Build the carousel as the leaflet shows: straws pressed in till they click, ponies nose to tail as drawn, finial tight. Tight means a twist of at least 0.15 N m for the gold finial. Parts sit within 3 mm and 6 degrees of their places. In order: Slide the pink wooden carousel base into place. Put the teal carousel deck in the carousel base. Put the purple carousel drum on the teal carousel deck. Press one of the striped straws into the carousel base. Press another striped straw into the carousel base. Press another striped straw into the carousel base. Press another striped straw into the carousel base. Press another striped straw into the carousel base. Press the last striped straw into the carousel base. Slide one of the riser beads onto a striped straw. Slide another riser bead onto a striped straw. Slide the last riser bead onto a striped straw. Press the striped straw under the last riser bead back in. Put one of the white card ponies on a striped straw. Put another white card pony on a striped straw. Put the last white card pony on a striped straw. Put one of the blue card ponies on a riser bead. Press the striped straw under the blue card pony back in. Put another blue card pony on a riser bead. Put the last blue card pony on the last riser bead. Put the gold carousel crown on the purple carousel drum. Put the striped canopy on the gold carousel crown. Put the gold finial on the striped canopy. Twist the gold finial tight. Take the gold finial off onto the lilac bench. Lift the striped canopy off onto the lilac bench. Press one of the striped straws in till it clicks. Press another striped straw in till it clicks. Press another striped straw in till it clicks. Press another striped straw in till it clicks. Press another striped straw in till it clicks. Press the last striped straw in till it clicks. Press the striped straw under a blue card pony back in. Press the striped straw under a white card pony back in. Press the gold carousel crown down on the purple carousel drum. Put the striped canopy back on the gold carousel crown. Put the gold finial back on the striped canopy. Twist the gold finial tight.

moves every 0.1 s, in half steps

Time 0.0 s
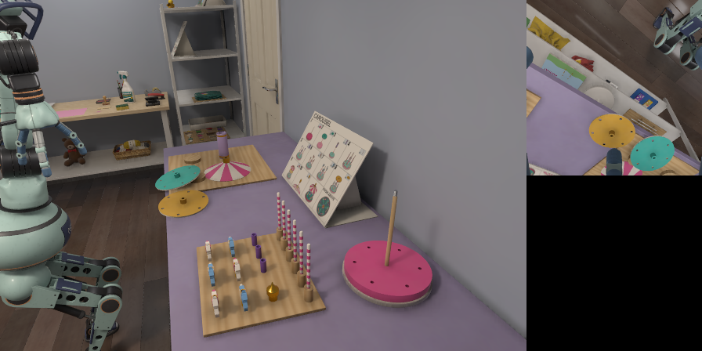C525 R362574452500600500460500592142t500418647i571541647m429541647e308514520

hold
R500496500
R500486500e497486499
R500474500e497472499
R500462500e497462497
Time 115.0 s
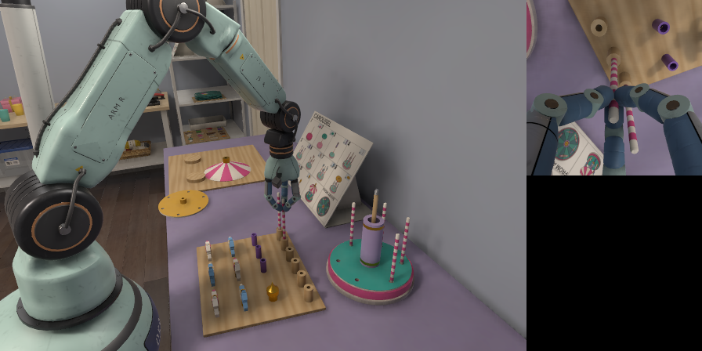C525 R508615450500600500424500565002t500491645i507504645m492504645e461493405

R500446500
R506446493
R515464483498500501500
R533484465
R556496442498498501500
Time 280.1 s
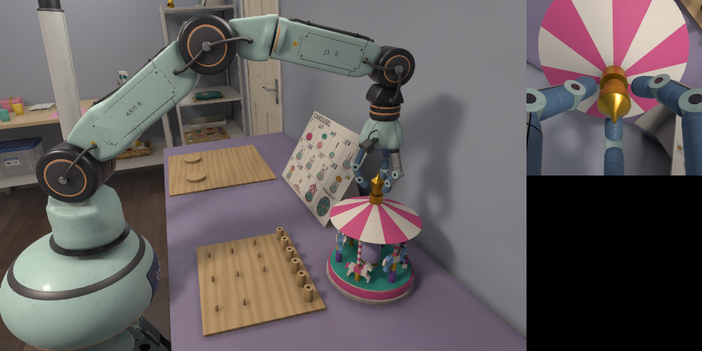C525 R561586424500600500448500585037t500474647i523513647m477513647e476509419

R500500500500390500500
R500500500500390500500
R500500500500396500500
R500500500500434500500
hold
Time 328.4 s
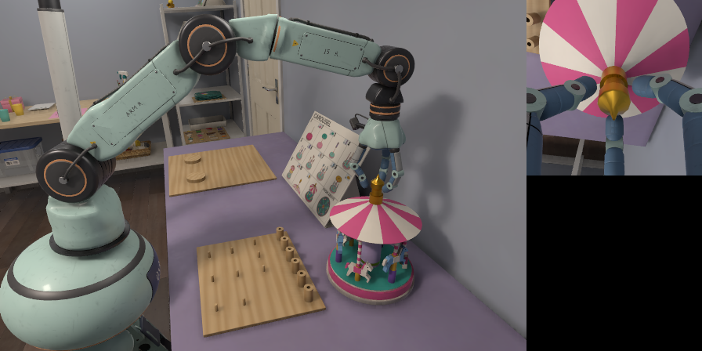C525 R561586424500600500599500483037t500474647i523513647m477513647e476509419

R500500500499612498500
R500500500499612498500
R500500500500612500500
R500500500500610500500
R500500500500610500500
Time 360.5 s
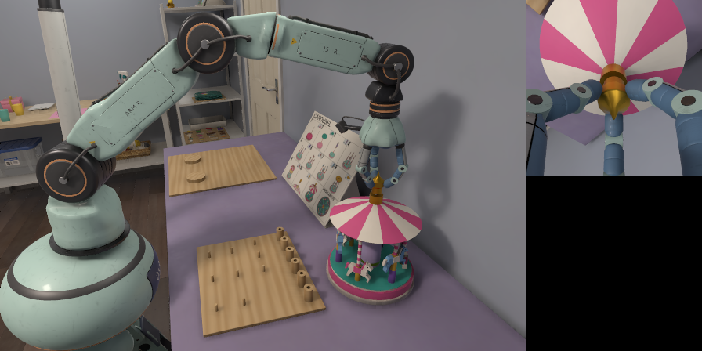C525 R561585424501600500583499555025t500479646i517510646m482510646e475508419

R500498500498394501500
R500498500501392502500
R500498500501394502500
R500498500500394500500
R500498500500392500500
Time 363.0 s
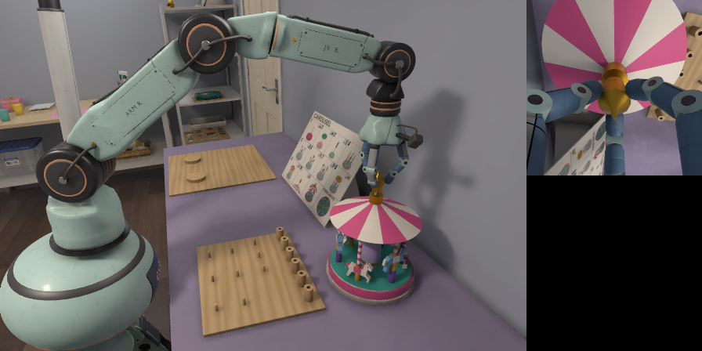C525 R561584424500600500401500512025t500480646i518510646m483511646e476508419

hold
hold
R500496500
R500486500
R497474499
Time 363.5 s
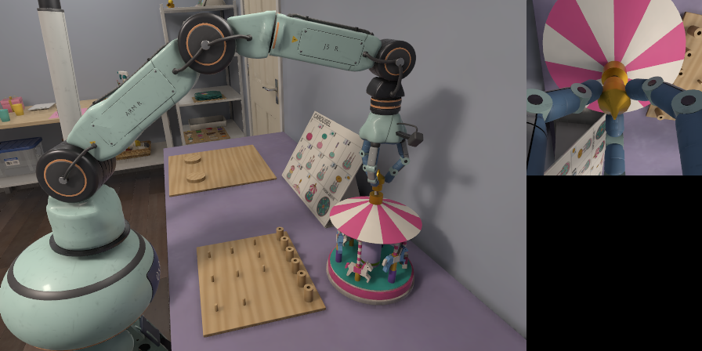C525 R561582424500600500401500512025t500480646i518510646m483511646e476508419

R488468498500502500500t500506498m508494496
R475470493500506500500
R453492476500510500500
R434520455501516502500
R429544432499520503500
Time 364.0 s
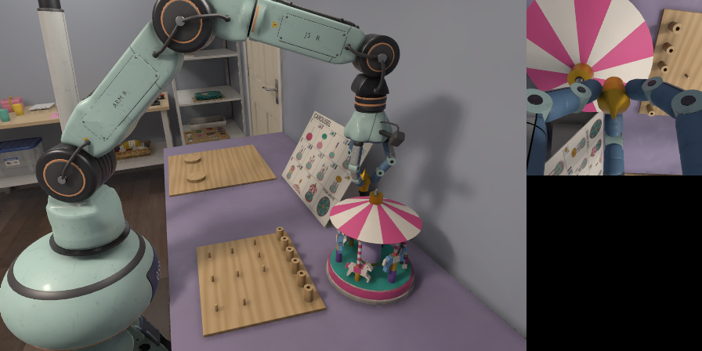C525 R550581417500600500402500521025t500479646i518510646m482510646e467498417

R437560415499522503500
R449574406501524502500
R461582406501524502500
R471588408499524503500
R480594413498522501500
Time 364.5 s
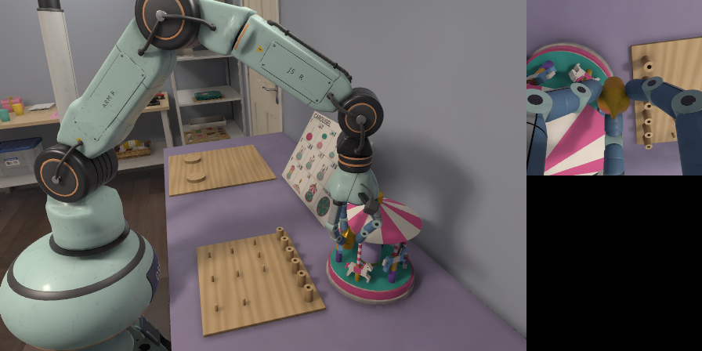C525 R538603392498600501409498542025t500479646i518510646m482510646e465496407

R485604422498520501500
R488610434499518498500
R490614450499514498500
R495610465499512498500
R497596482497508499500
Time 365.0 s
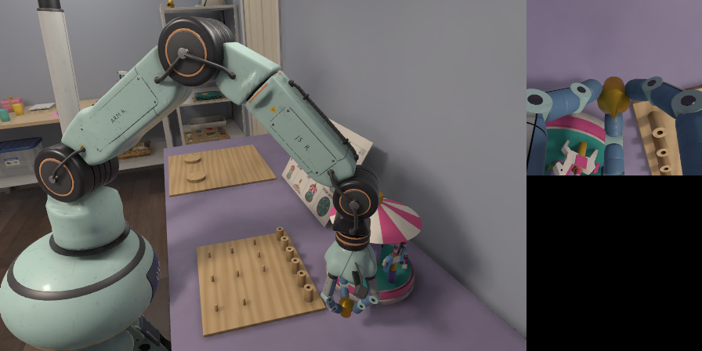C525 R536632378498600501416498554025t500479646i518510646m482510646e475510397

R498578494497504499500
R500556500
R500536500
R500518500
R500506500
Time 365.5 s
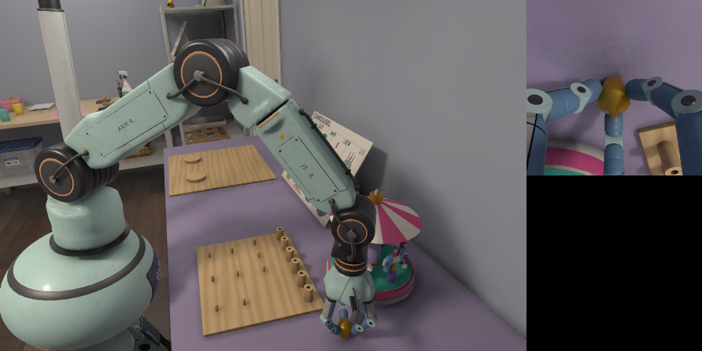C525 R536644377499600500417499555025t500479646i518510646m482510646e480518395

hold
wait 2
R500504500
R498506501
R499508503
R501508502
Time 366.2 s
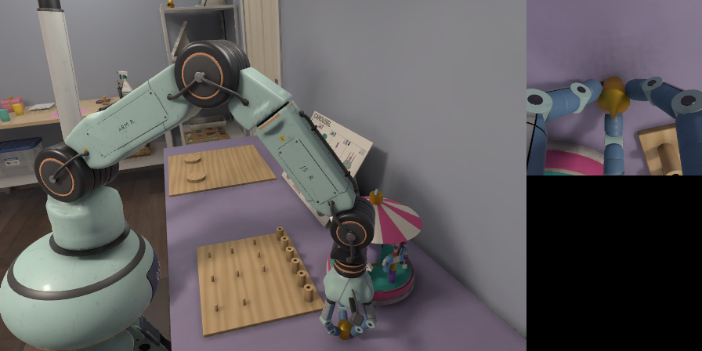C525 R536645377499600500417499555025t500479646i518510646m482510646e480518395

R500508500
R500500500
hold
hold
hold
hold
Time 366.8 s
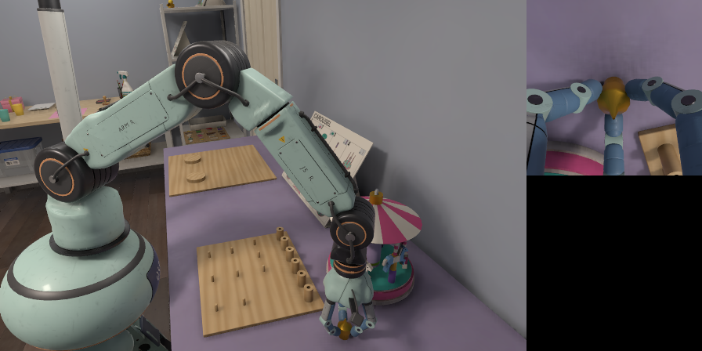C525 R536645378499600500417499555025t500479646i517510646m482510646e480519395

hold
Rt500504499i495497498m505498498
Rt500501500i499499500m501500500
Rt500498500i502501500m498501500
Rt500496500i503502500m497502500
Rt500494500i505503500m495503500
Rt500495500i505503500m495503500
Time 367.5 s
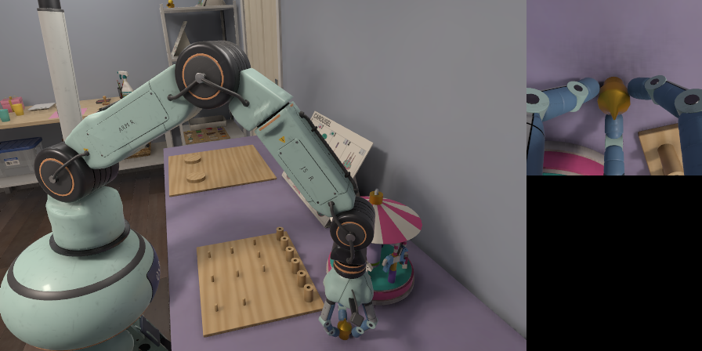C525 R536645378499600500417499555032t500475647i521511646m479512646e480519395

hold
hold
R500494500
R500482500
R500466500
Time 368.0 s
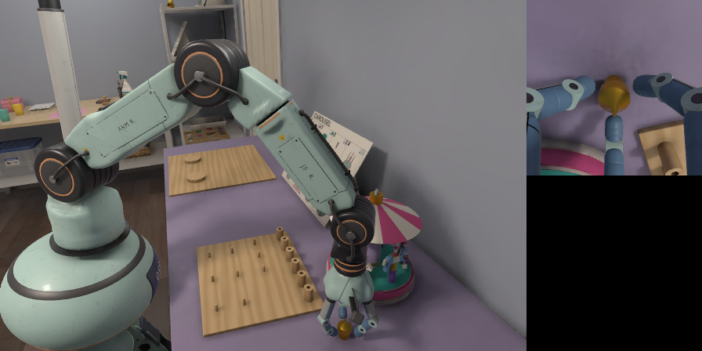C525 R536643378499600500417499555040t500472647i524513647m476514646e480517395

R500444500
R505420502502500499500
R512402513501500497500
R519390525
R521384537499498498500
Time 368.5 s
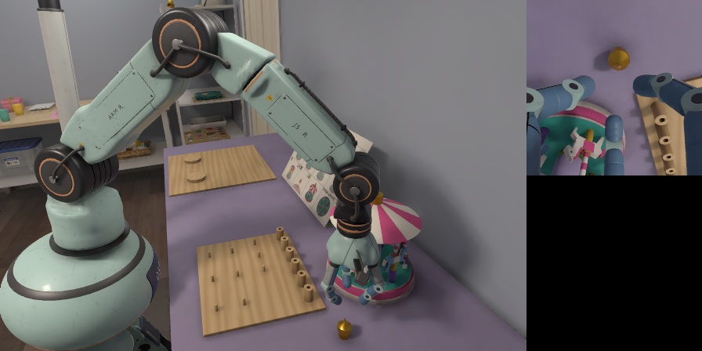C525 R538621380501600500417500555040t500472647i524513647m476514646e472505399

R524386544499496498500
R525394557501498497500
R528402569502498499500
R531412582
R537428591
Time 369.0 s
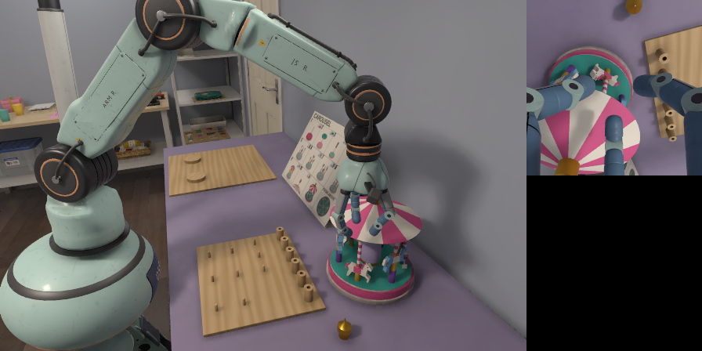C525 R545593397502600500415502553040t500472647i524513647m476514646e465496408

R547444600501498502500
R553458599
R556470585501498502500
R552480563
R538492541501500502500
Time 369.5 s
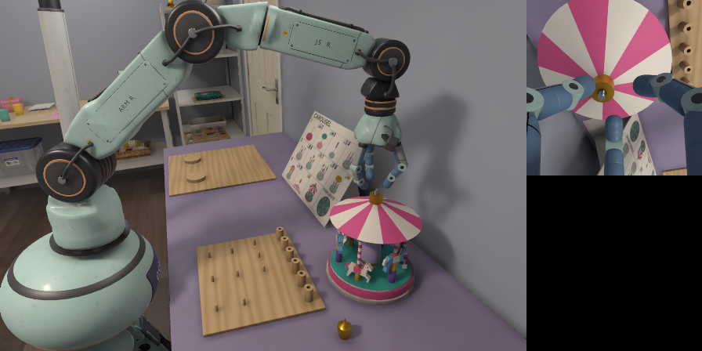C525 R559582420501600500415501552040t500472647i524513647m476514646e473504418

R522498523
hold
R501500502
hold
hold
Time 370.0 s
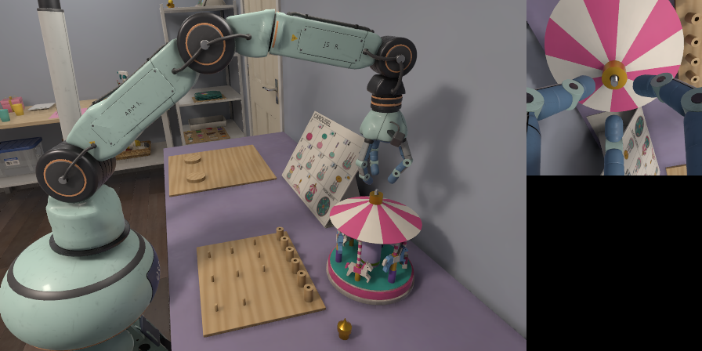C525 R561582423500600500415500552040t500472647i524513647m476514646e475508419

R500512500
R499524503500498500500
R499542503
R499554503
R500548500
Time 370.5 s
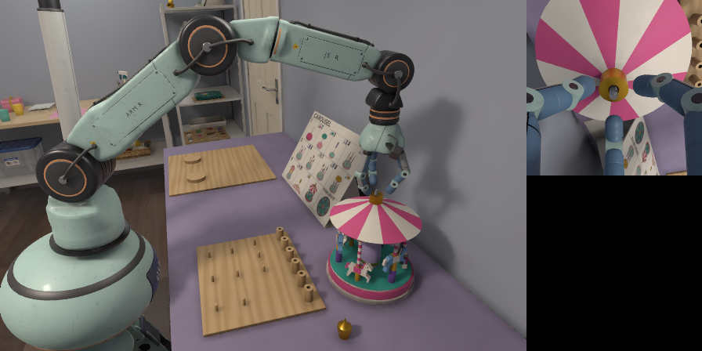C525 R561590424500600500414500551040t500472647i524513647m476514646e476509419

R500532500
R500514500
hold
hold
Rt500505500i496498500m504498500
hold
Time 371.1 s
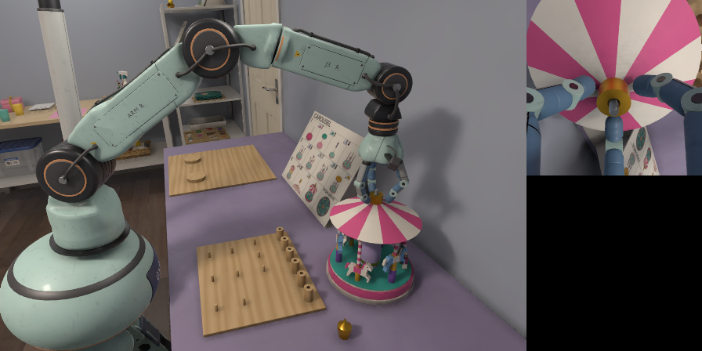C525 R561594424500600500414500551039t500473647i524513647m476514646e477510419

Rt500505500i496498500
Rt500505500i496498500m504498500
Rt500505500i496498500m504498500
Rt500505500i496498500
Rt500499500i495498500m504498500
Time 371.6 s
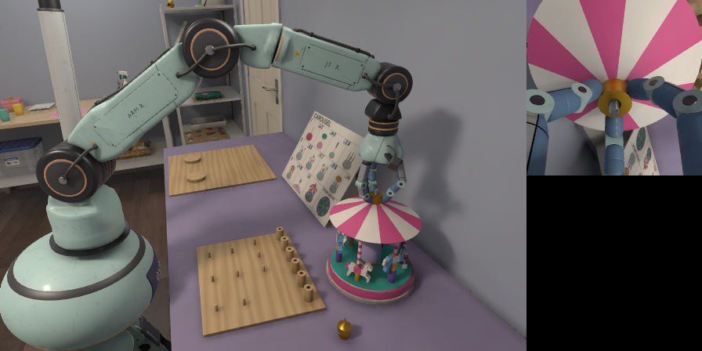C525 R561594424500600500414500551026t500480647i518511647m481511647e477510419

Rt500503499i497498499m503498499
Rt500506497i494497497m505497497
Rt500506498i496498497m504498498
Rt500505498
hold
Rt500504499
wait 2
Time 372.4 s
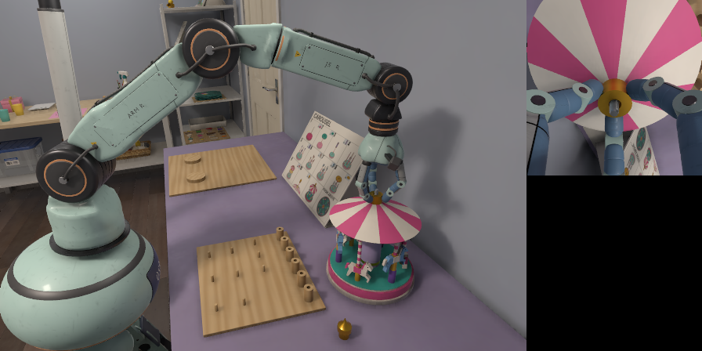C525 R561594424500600500414500551025t500480647i518510646m482510646e477510419

R500486500
R500468500
R498442501
R498424501t500504498i496497498
R498426501i496496498m505498498
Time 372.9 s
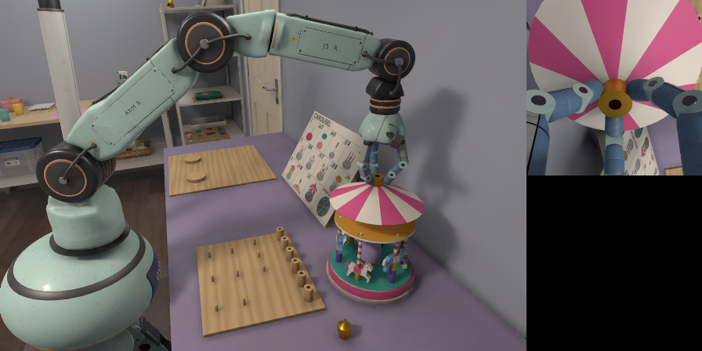C525 R561581424500600500414500551025t500480647i518510646m482511646e475508419

R496438506t500505498i495496498m505497498
R487448527
R473456550
R451472576
R433486596
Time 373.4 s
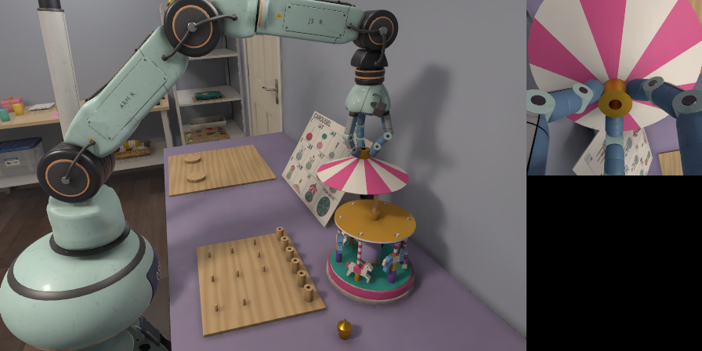C525 R553570437500600500414500551025t500480647i518510646m482511646e469501423

R423508603500502500500
R419530598
R420550589
R419560583
R420568578
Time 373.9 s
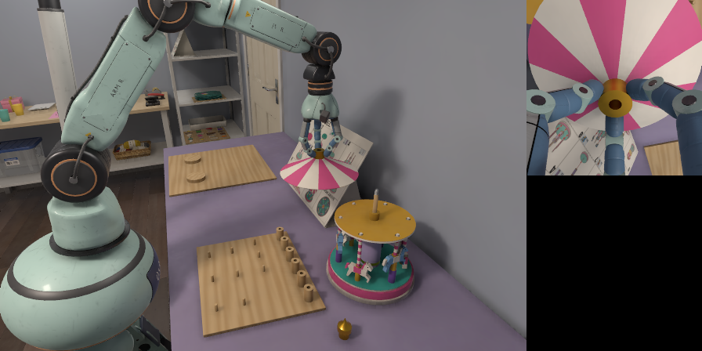C525 R531581461501600500415501552025t500480647i518510646m482511646e455490432

R420572574500502500500
R418576574
R419576572
R420578569
R419578567501502502500
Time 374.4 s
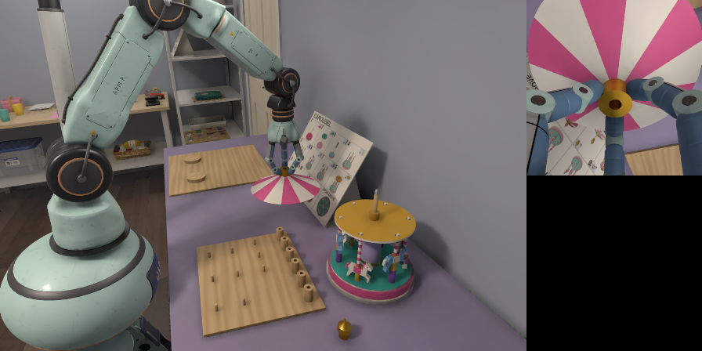C525 R509602481501600499415501553025t500480647i518510646m482511646e450489441

R420576569
R417576571
R417572573
R418566570
R429558564
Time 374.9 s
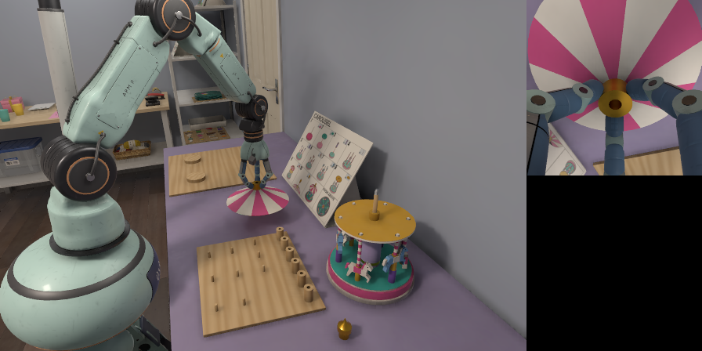C525 R487622500500600499416501554025t500480647i518510646m482511646e448494455

R445548550
R467544531501502502500
R486544512t500504498i496497498m504497498
R497540503t500503499m503497499
R500534500i496498499
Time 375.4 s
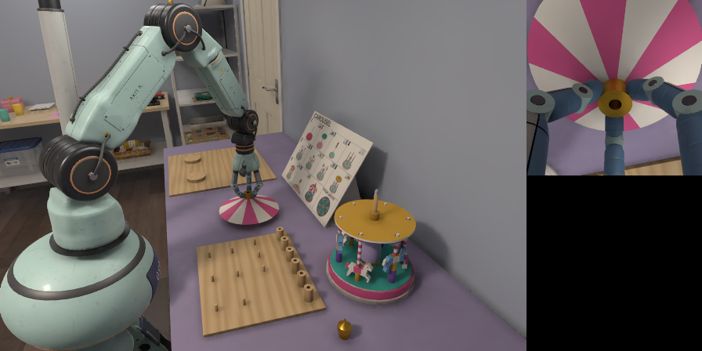C525 R481633506499600499416500555025t500480647i518510646m482510646e449501464

R500518500
Ri497498499m504498498
R500500500
hold
hold
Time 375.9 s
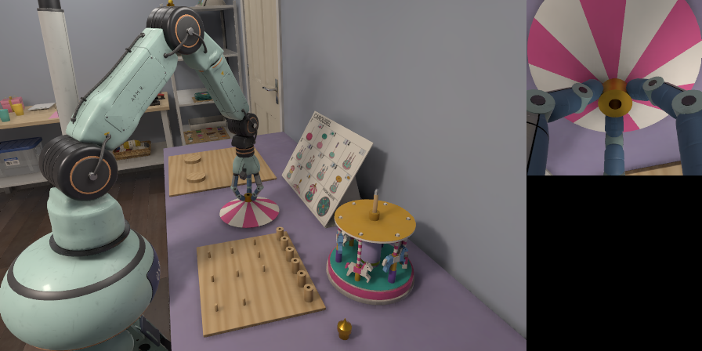C525 R481635506499600500416500555025t500480647i518510647m482510646e450503465

R500504500
R500506500
R502508499
R502508499
R500508500
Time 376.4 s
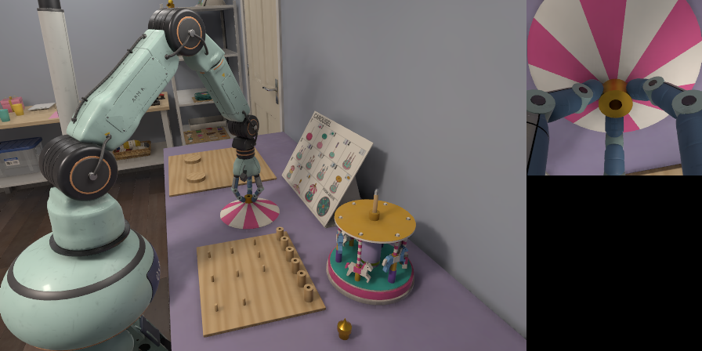C525 R481637506500600500416500555025t500480647i518510647m482511646e451504465

R500500500
Rt500504498i496497498
hold
hold
hold
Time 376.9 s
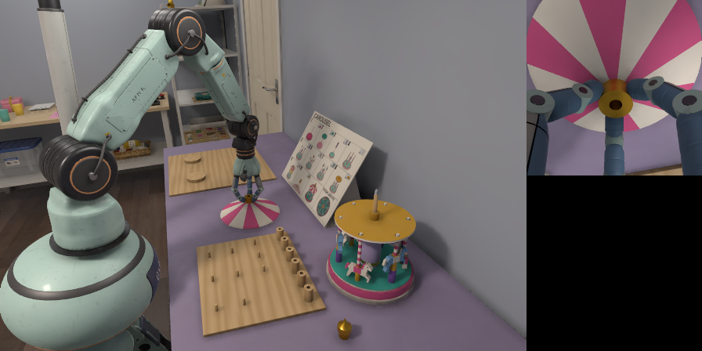C525 R481636506499600500416500555025t500480646i518510647m482510646e451504465

hold
Rt500502499i497498499m502498499
Rt500501500i499499500m501500500
Rt500499500i501501500m499501500
Rt500497500i503502500m497502500
Rt500494500i505503500m495503500
Rt500493500i505503500m494503500
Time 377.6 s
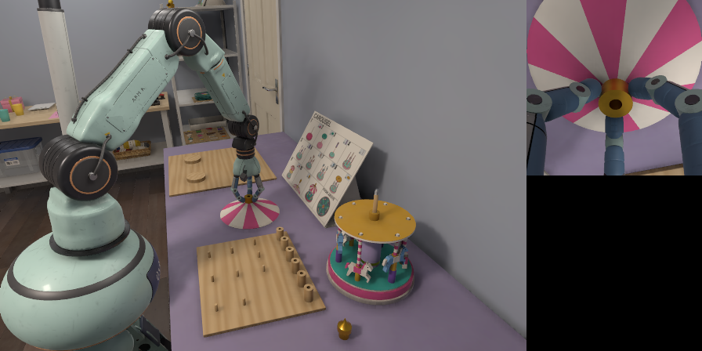C525 R481636506499600500416500554031t500477647i521512647m480512646e451504465

Rm496502501
hold
R500496500
R497482499
R497464499
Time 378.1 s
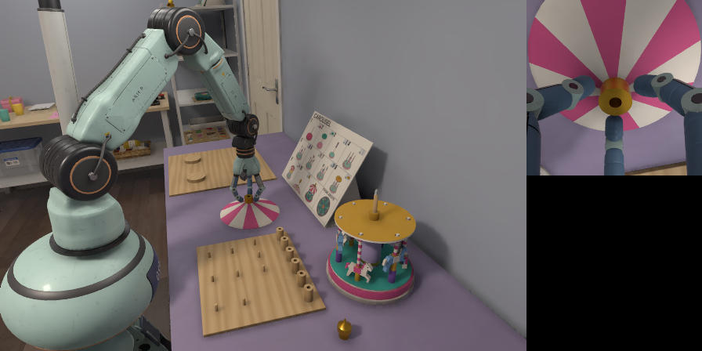C525 R481635506499600500416500554040t500472647i525514647m476514647e450502465

R500440500
R501420502
R500412500
R500412500500500500500
R500412500
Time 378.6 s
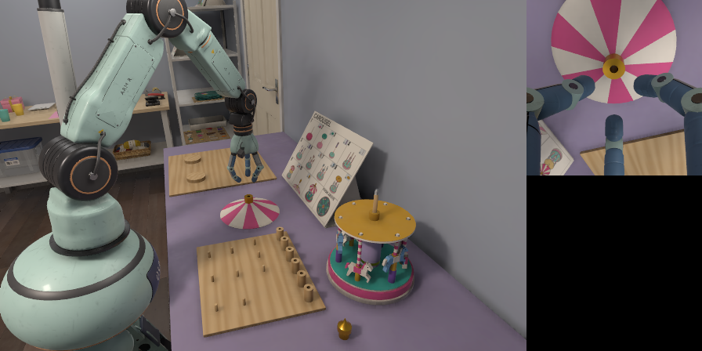C525 R481615506500600500416500554040t500472647i525514647m476514647e443492456

R502420499
R504442494
R511466485
R531488464
R552500438
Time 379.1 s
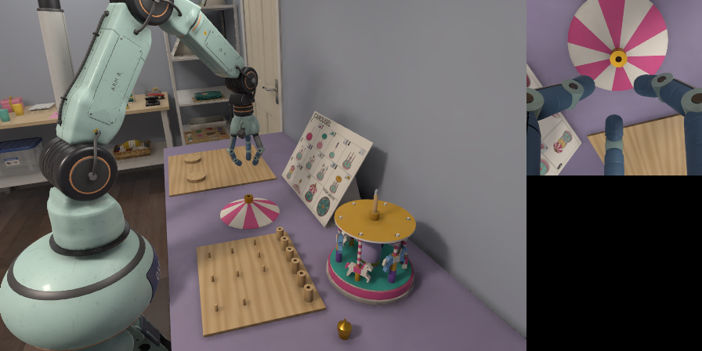C525 R484601502500600500416500554040t500472647i525514647m476514647e439486449

R569506416
R578508401
R584508394498502501500
R585506392
R585504392
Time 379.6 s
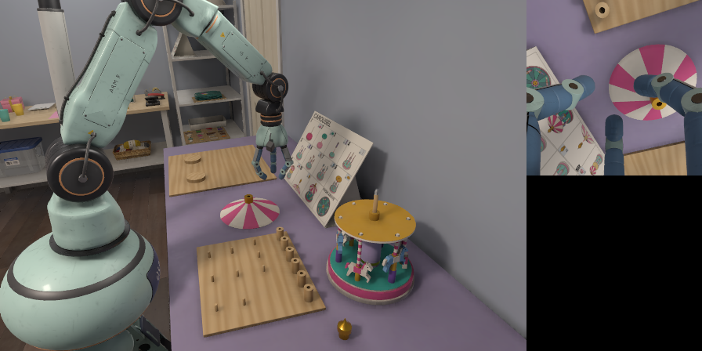C525 R505603476499600500417499555040t500472647i525514647m476514647e447487439

R586502394499502498500
R584498394
R582496393
R581496391
R579498392499502498500
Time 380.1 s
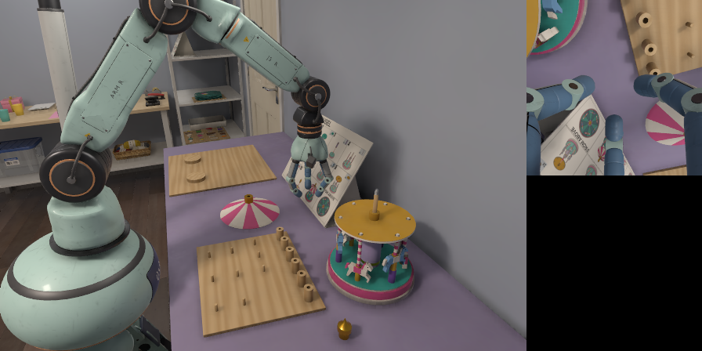C525 R527602447499600500417499556040t500472647i525514647m476514647e458492429

R572500401
R560504415
R542504440499500498500
R524502464
R511500485
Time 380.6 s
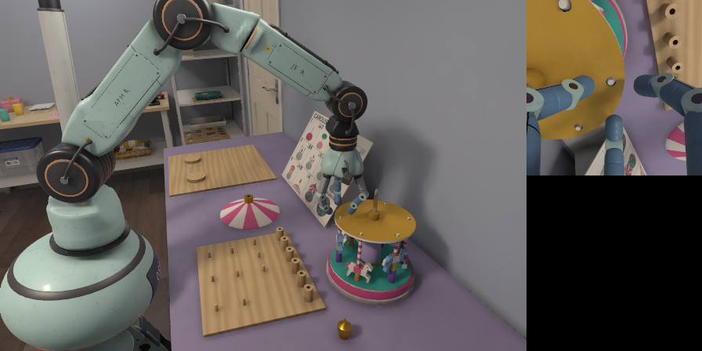C525 R542603427500600500417499556040t500472647i525514647m476514647e466498421

R503502497
hold
hold
Rt500505500i495497500m505497500
hold
Rt500505500i495497500m505497500
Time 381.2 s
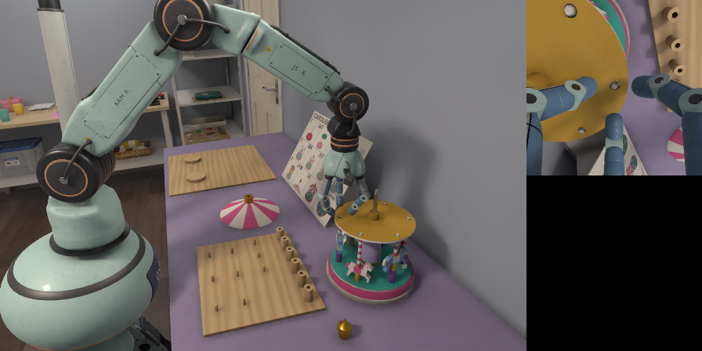C525 R542603426500600500417500556034t500475647i522512647m479512647e466498421

R499500498t500505500i495497500m505497500
Rt500505500i495497500m505497500
Rt500505500i495497500m505497500
Rt500505500i495497500m505497500
Rt500505500i495497500m505497500
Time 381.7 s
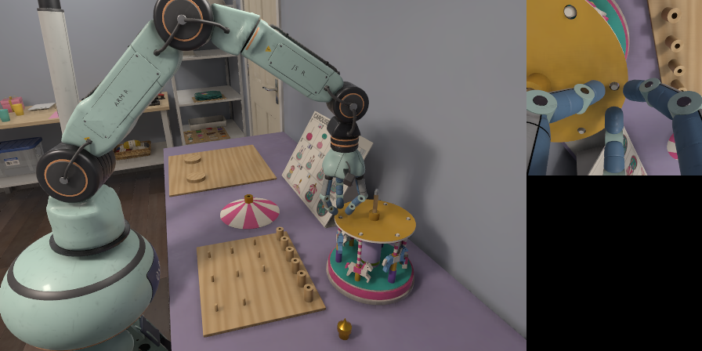C525 R542603426500600500417500556020t500482647i516509647m485509647e466498420

Rt500505500i495497500m506497500
Rt500505500i495497500m506497500
Rt500505500i494497499m506497499
Rt500505500i494497499m506497499
Rt500505500i495497500m505497500
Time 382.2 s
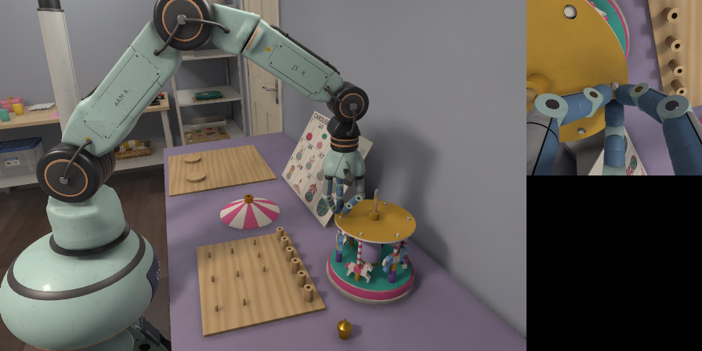C525 R542603426500600500417500556002t500490647i508504647m493504647e466498420

R500506500t500505500i496498500m504498500
R500512500t500504498i495497497m505497497
R500516500t500506497i493496496m507496496
R500514500i493496496
R500514500
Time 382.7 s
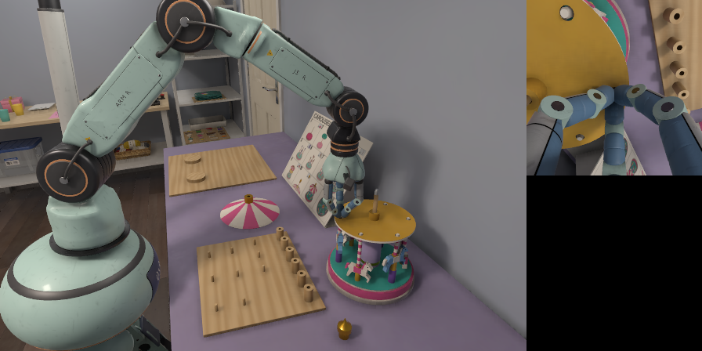C525 R542606426500600500417500556000t500492647i507504647m494504648e467499421

R500512500
R500514500
R500516500t500508497i491495495m509494495
R500518500500502500500t500507497
hold
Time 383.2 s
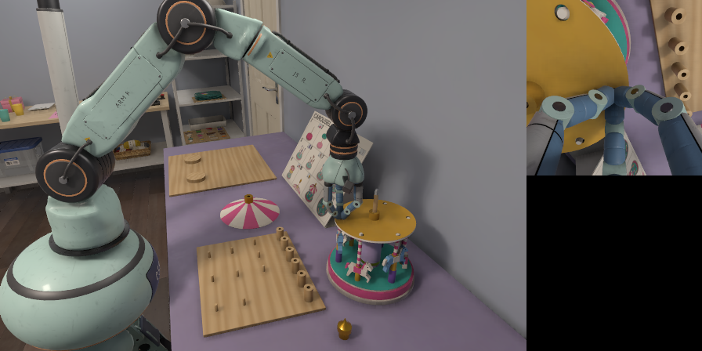C525 R542607426501600500418501557000t500493647i505503646m495503647e468499421

R500520500
R502522499
hold
hold
hold
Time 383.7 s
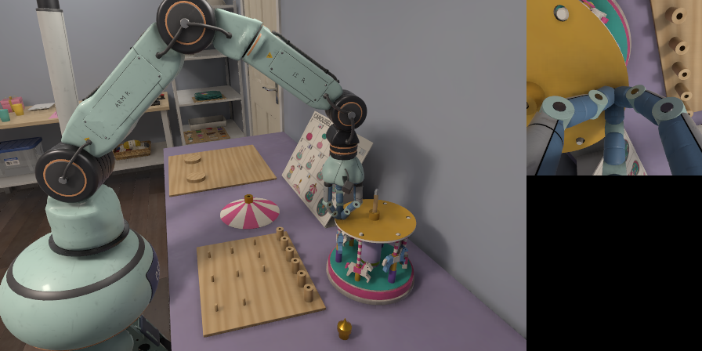C525 R542607426501600500418501557000t500494647i505503646m495503647e468499421

R500522500
hold
hold
R503498501
R502492499
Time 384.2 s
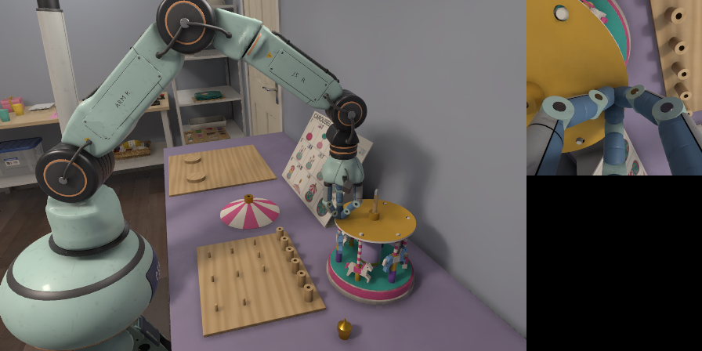C525 R542607426501600500418501557000t500494647i505503646m495503647e468499421

R502480499
R502466495i491495495m509495494
R509470475t500508496i490494494m511494493
R520488453500502500500t500509495i488493493m512493492
R527504435500504500500t500510494i487493492m514492491
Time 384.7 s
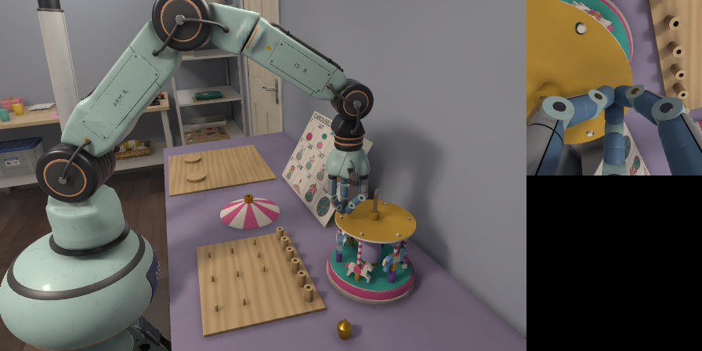C525 R544601421500600500418500558000t500493647i506503647m494503648e467498418

R531514427500504500500t500511494i486492491
R524512443t500512494i485492491m516491490
R514508464500502500500t500506497i493496496m508495495
R506504483t500504498i495497497m506496496
hold
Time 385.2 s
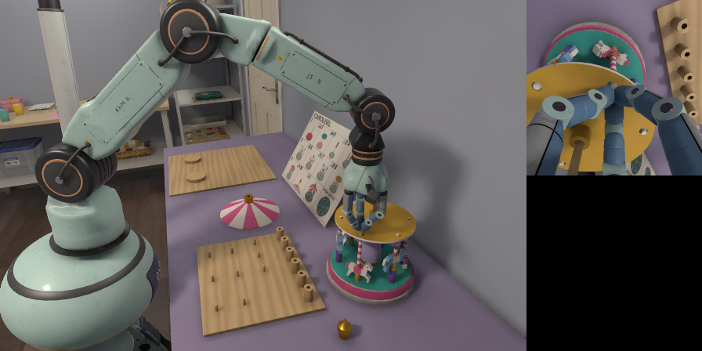C525 R549603408500600501420500560000t500493647i506503647m494503648e471503412

hold
hold
R500504500
R504508498i495496497
R504512498498500501500m506496497
R502514499
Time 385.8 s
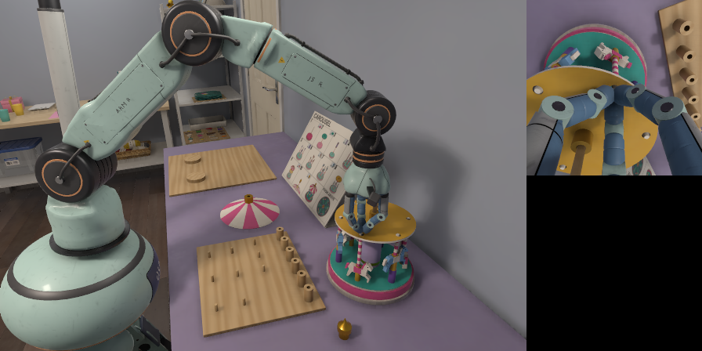C525 R550605408500600500420500560000t500492647i506503647m494503648e472504412

R500516500
R500516500t500504497i495497497m506496496
R500514500
R500518500m505496496
R500520500i496497498
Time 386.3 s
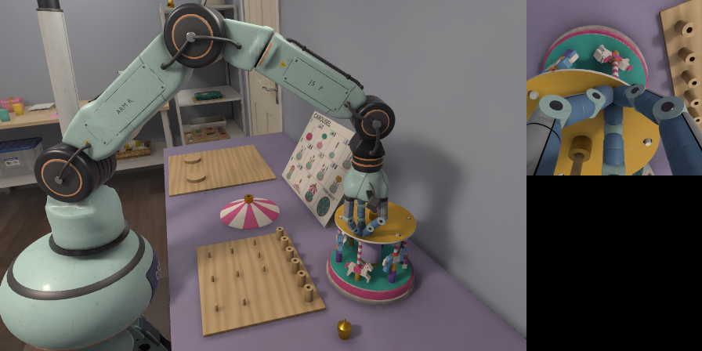C525 R550607408500600500420501560000t500492647i506502646m494503647e473505413

Rm505497497
R502520499t500507497i493496497m508495496
R502522499m509495496
Rt500508497
Ri492496497
hold
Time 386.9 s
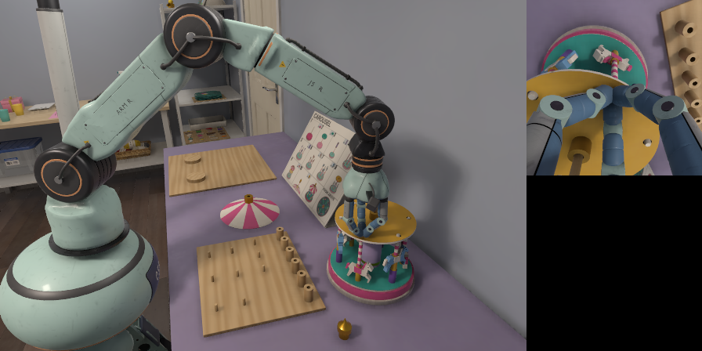C525 R550607408501600499420501560000t500492647i506502646m494501646e473505412

Rm510496496
Ri491497496
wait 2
R502508499t500508496
R500512500m510496495
R500512500i491496496
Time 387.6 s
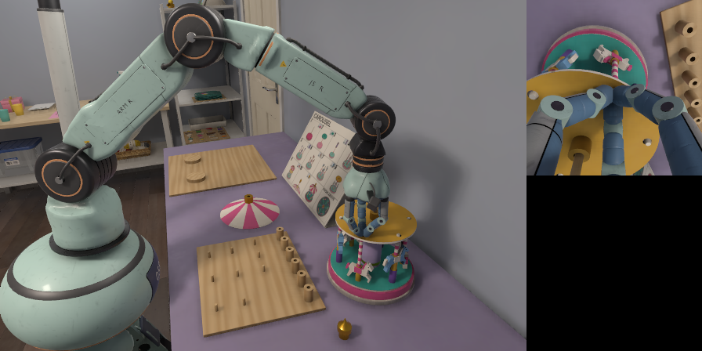C525 R550607408500600500420501560000t500492647i506502646m494502647e473505412

R500504500
R500498500
R500490500t500509496
R500484500i489495494m512495493
R500480500t500510495i488494493m513494493
